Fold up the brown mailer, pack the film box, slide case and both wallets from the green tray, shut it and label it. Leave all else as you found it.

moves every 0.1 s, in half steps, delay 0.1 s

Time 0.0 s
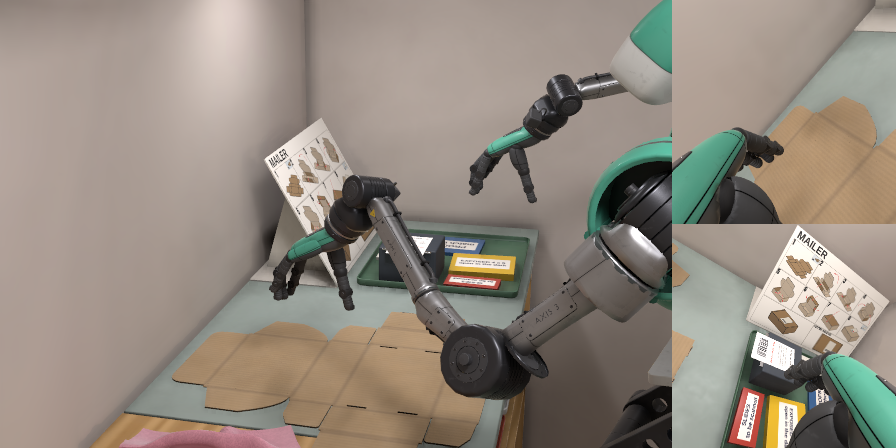C518 R579629696500600500415500553096t515488623i521606624m504606625r487607622l472604602e684567680 L492649617500600500585501447096t515512623i521394624m504394625r487393622l472396602e548642538

hold
B498498506
B493492520
B487484538
R506498501 B483478553
B480474562
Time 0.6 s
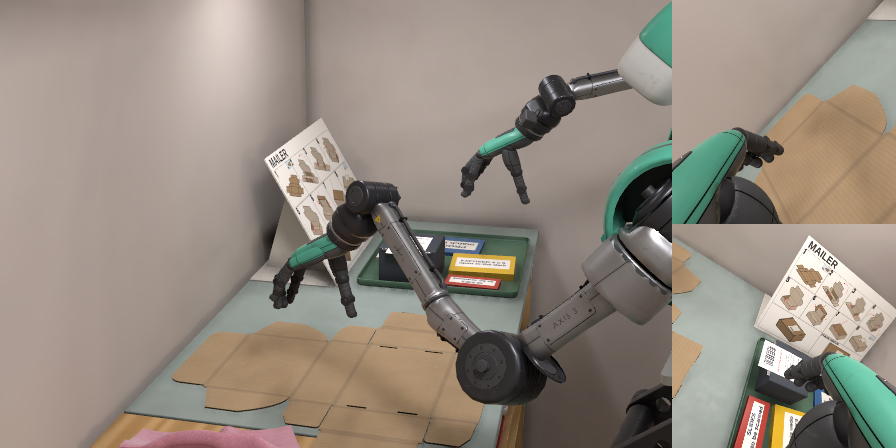C518 R574629693500600500412500547096t515488623i521606624m504606625r487607622l472604602e682567684 L493650608500600500588500453096t515512623i521394624m504394625r487393622l472396602e553642535

B479473565
L500500500 B481476559
B486482546
B491489527
hold
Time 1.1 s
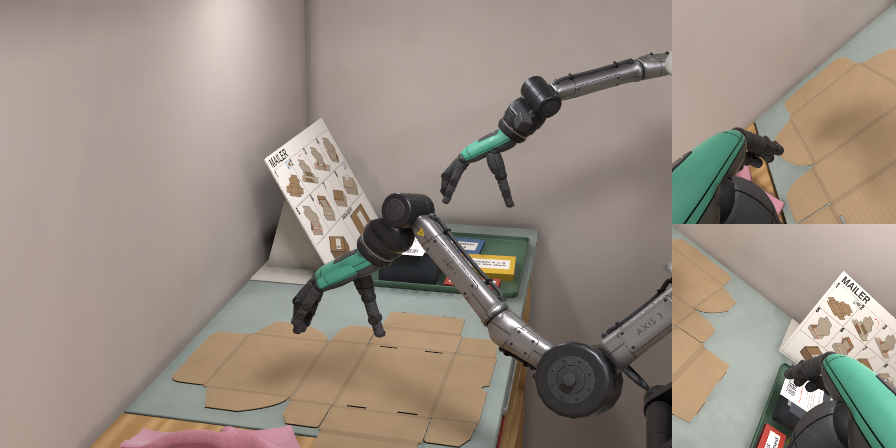C518 R565629684499600500404499529096t515488623i521606624m504606625r487607622l472604602e670567696 L501649586499600500596501471096t515512623i521394624m504394625r487393622l472396602e575642524

hold
hold
hold
hold
R502500500 L502500500
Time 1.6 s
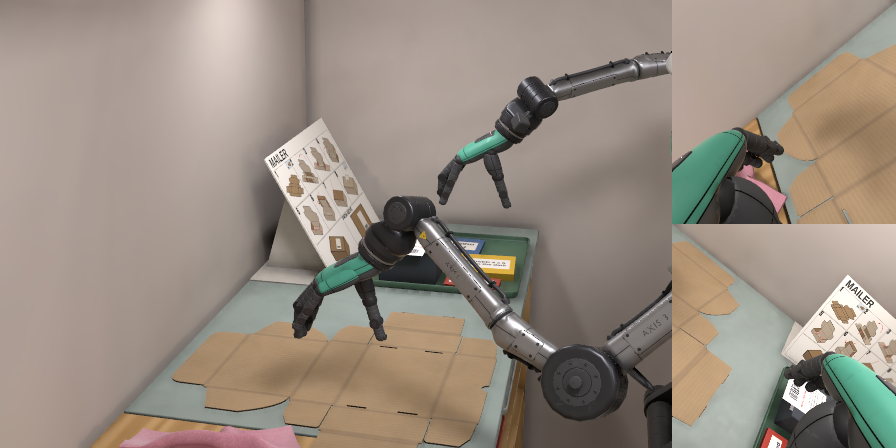C518 R564629684500600500404500528096t515488623i521606624m504606625r487607622l472604602e669567698 L501649585500600500596500472096t515512623i521394624m504394625r487393622l472396602e577642524

R500512500e499528506 L500514500e501516504
R498530500e498566512 L498532500e503538510
R498550500500500498500e498596516 L500552500500500498500e502558514
R498556502e498608516 L500558502e500564512
R498554502e498620514 L500554500e498564512
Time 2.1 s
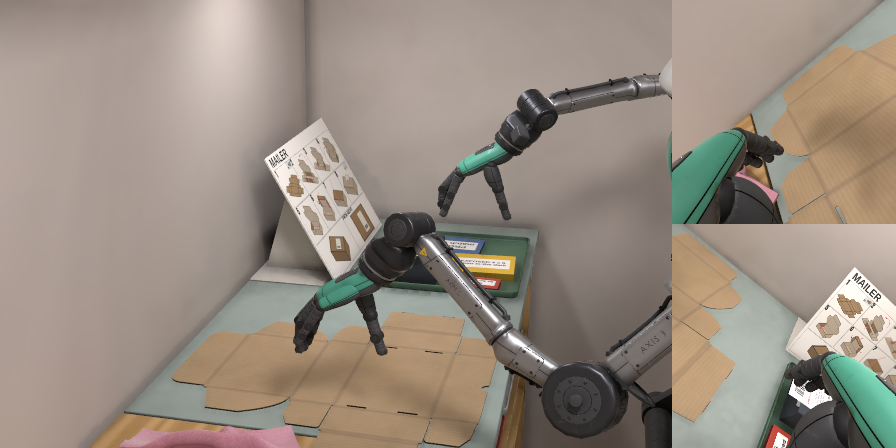C518 R564636684500600500404500528096t515488623i521606624m504606625r487607622l472604602e669578700 L501657585500600501596500472096t515512623i521394624m504394625r487393622l472396602e578649525

R498546498e499602510 L500544500e496562512
R503532496e500552502 L500530500e492558515
Re505512497 L500512498500500502500e490542515
R502500500500500502500e507500497 L500498498e494520511
L502492500
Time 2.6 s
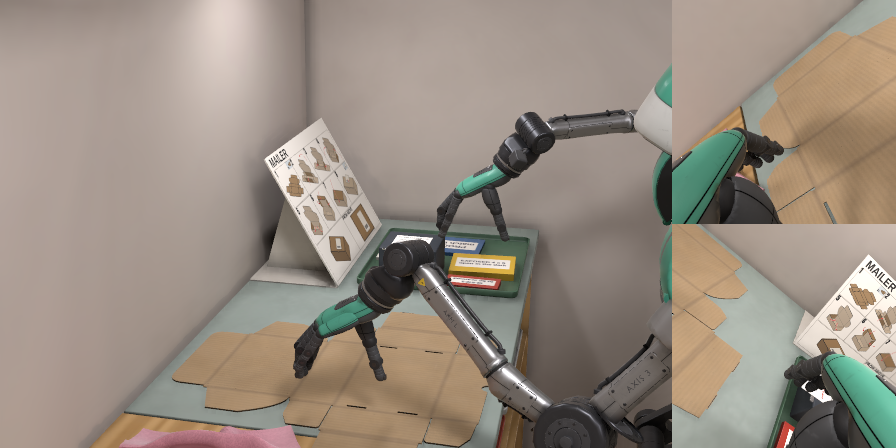C518 R563645684500600500404500528096t515488623i521606624m504606625r487607622l472604602e669597701 L501666585500600501596501472096t515512623i521394624m504394625r487393622l472396602e576664528

hold
hold
R500502500
Lm500502500
Li498500500m500519499r500511501l500502501
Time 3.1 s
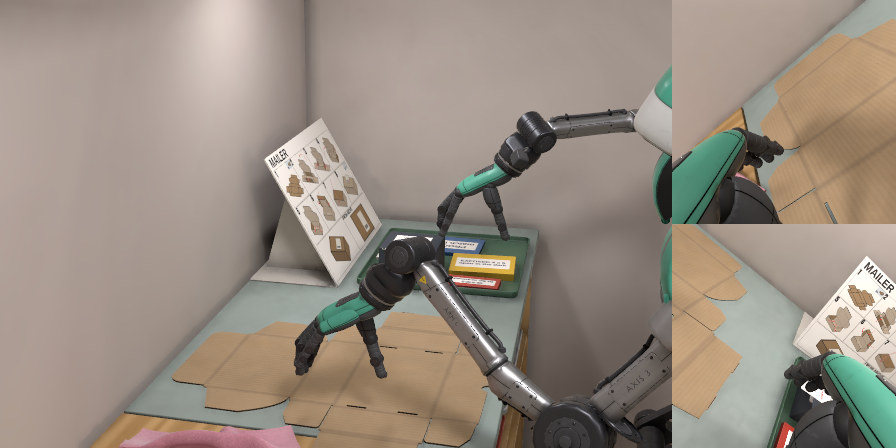C518 R564645684499600500404499528096t515488623i521606624m504606625r487607622l472604602e670596701 L501665585500600501596501472096t515512623i521394624m504394625r487393622l472396602e576664529

Li496500500m500544485r500542494l502524507
Li495500500m501554462r502563467l506554496
Lm502539457r503549448l507560468
Li498500500m502516470l505537455
Lm501504488l501510466
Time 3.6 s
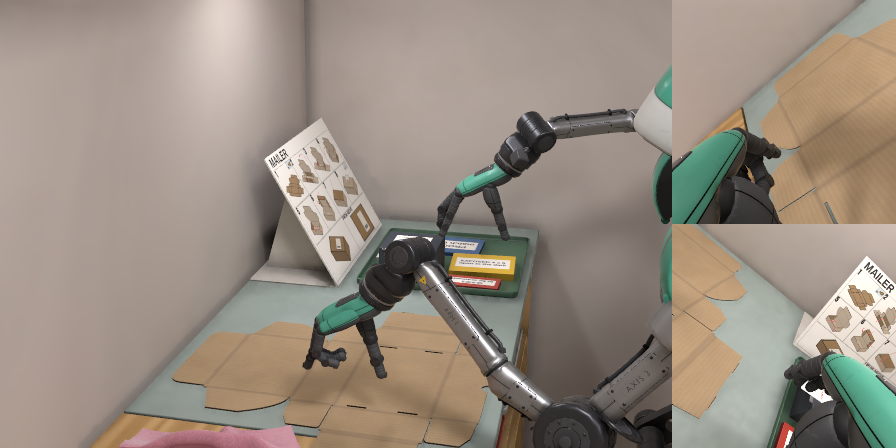C518 R564645684499600500404499528096t515488623i521606624m504606625r487607622l472604602e670596701 L501665585500600501596501472072t515512623i516396624m505455584r490460579l478460585e576664529

Lm500501494
Lm500500496r500500498l500498495
Rm500498500 Lr500499496l501499497
Ri498500500m500481499r500489501l500498501
Ri496500500m500456485r500458494l502476507 Lr500500498l500500499
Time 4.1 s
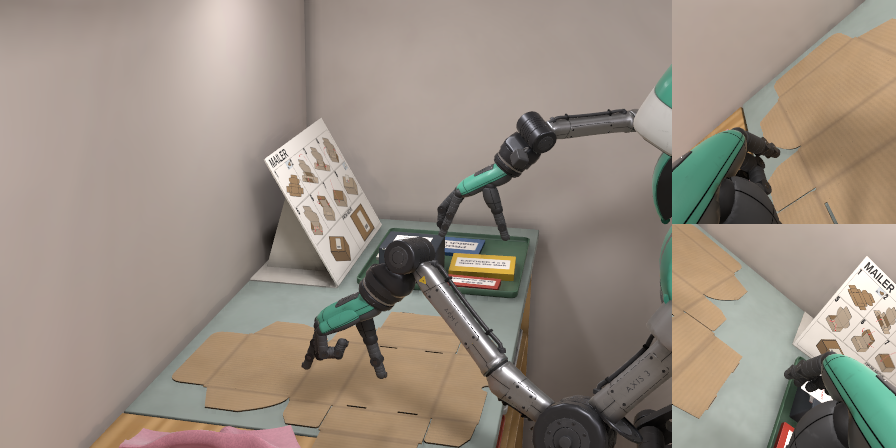C518 R564645684499600500404499528096t515488623i521606624m504604625r487606622l472604602e670596701 L501665585500600501596501472072t515512623i515394624m506456575r490460568l479461560e576664529

Ri495500500m502446462r502437467l506446496 Lr500500499
Rm502461457r503451448l507440468
Ri498500500m502484470r502479458l505463455
Rl501490466
Rm500499494
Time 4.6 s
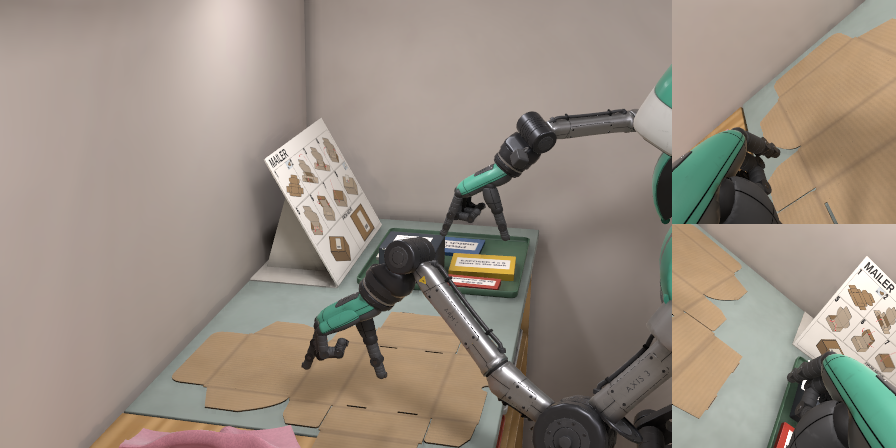C518 R564645684499600500404499528072t515488623i515605624m506544579r490540571l479538566e670596701 L501665585500600501596501472072t515512623i515394624m506456575r490460566l479461560e576664529

Ri500499500m500500496r500501495l500501494
R487506494500490500500t500506501i500494501m500500497 L501502504500510500500t500494502i500505502e495498489
R468516485499476504500t500511501i500489501 L503506510500524500500t500489502i500511502e490492472
R452526481497464506500t500512501i500486498 L504510517500534500500t500489501i500511501e488492470
R447528478497462506500t500511499i500486492 L503510519500538500500t500490499i500512496
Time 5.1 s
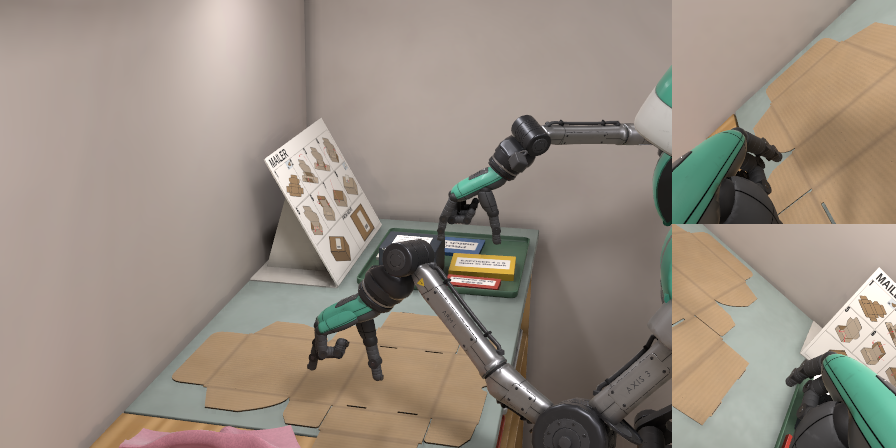C518 R558648682497600499401498514055t515498624i515593625m506544574r490540566l478539560e665613703 L502666587499600500591501459057t515502625i515405626m506456575r490460566l479461560e575663525

R447528476497460506500t500511493i500486484 L506512517500538500500t500492495i500510491
R447526476499460506500t500513485i501489486 L506510517500538500500t500490490i500512484
R447526474499460506500t500510484i500497492 L506510517500538500500t501488483i501511486
R447528474497460508500t500505493i499501500 L506510517500540498500t500490486i500503492
R447528478497462508500t500505500i501493497m500500499r500500499l500501499 L506510517502538498500t499496493i500502498
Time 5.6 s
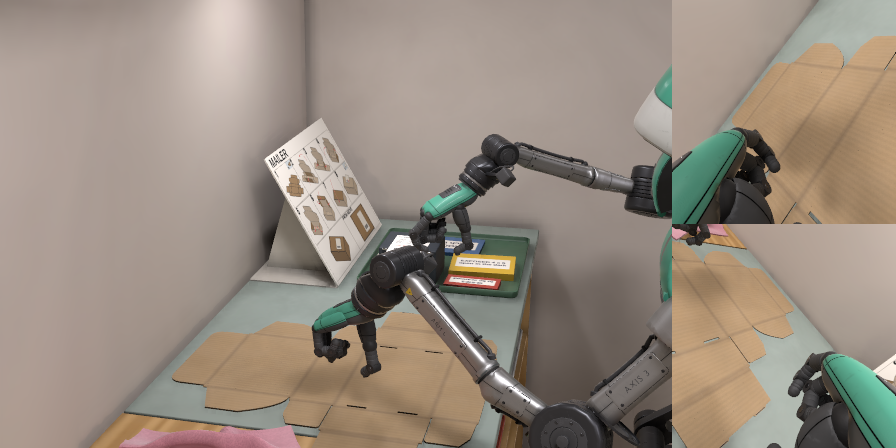C518 R546654676495600496402494482031t516515609i516578608m506544574r490540566l478539560e652631700 L503669591499600499575500433032t517486611i516423609m506456575r490460566l479461560e574662524

R447528478497462508500t500501498i500498499m500499500r500499500l501500500 L506510517502538500500t499499499i500501499
R449526478499462506500t500503499i500498500m500500499r500500499l501500500 L506508517500538500500t500494499i501508498m500500497r500500498l500500498
R449526476499460506500t501512494i501491497m500500497r500500497l500500498 L506510517500538500500t501497499i501502499m500500499r500500499l500500499
R449526478497460508500t500500498i500501500m500500501r500500501l500500501 L505510519500538500500t501493498i501505499m500500498r500500498l500500498
R447528478497462508500m500500502r500500501l500500501 L505510519502538500500t500502500i499497501m500500501r500500501l500500501
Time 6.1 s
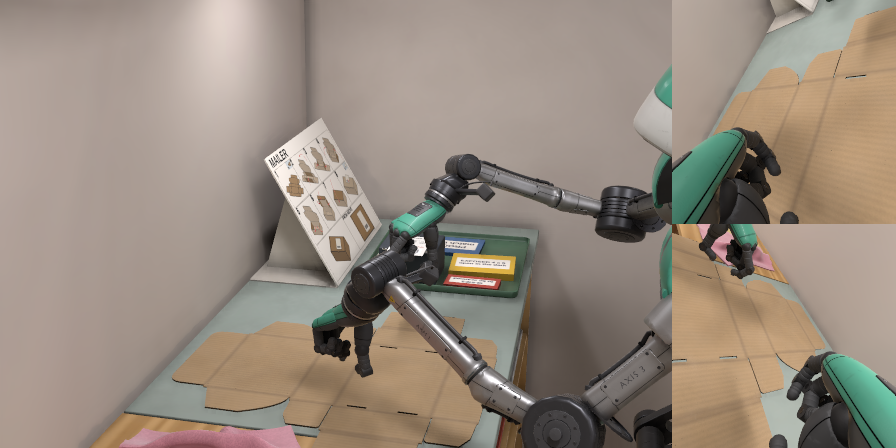C518 R532661670492599491414489450017t516524606i517569606m506544572r490540564l479539558e637640694 L504672595500600500548500412023t516480606i517427606m506456573r490460565l478461559e571660524

R447528478497462506500m500500502 L505510519500538498500i499497501
R447528478499462506500 L506510517500538498500
R447526478499460508500 L506510517500538500500m500500501
R449526478497460508500 L505508519502538500500
R447526478497462506500 L504506515500528500500e485480506
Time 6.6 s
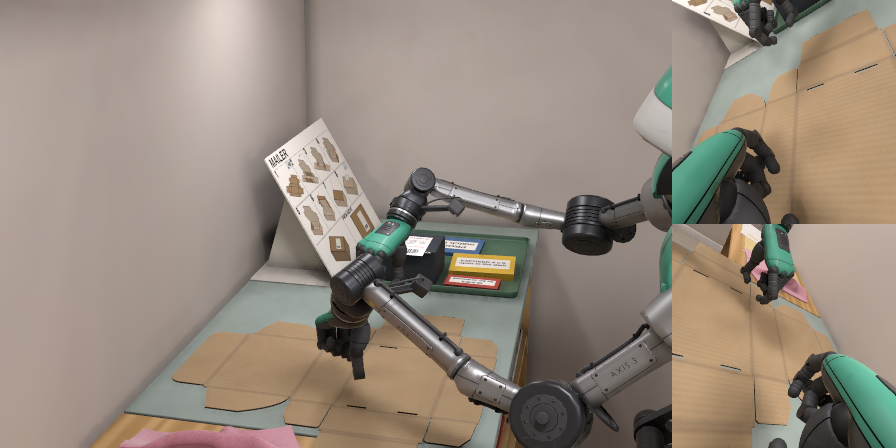C518 R519668664491598485437483424027t516518606i516576608m506543574r490540566l479539560e619643684 L505674600500600499516499401027t516482607i516425607m506456574r490460566l478461559e568656527

R447528478499462506500 L501502506500514500500
R460520482499470506500
R481508491
hold
L502498500
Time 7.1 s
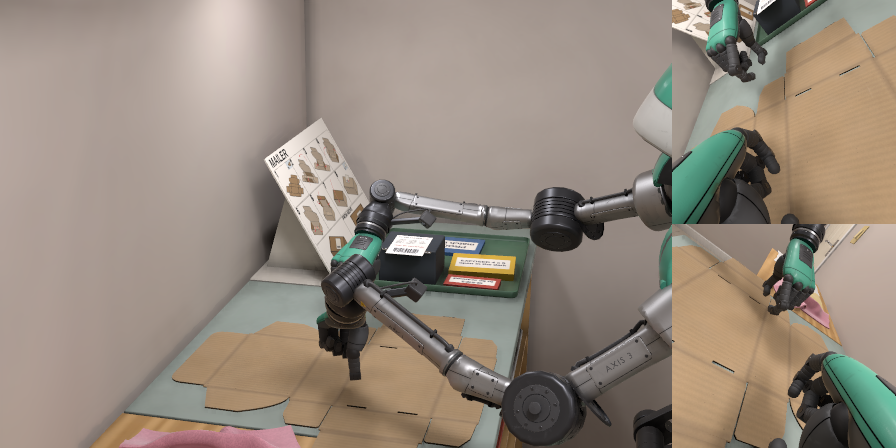C518 R509673660491598481457479412027t516518606i516576608m506543574r490540566l479539560e601636673 L506675601500600500506500400027t516482607i516425607m506456574r490460566l478461559e566653528

hold
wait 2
L500500498
hold
hold
R500504498 L500504500
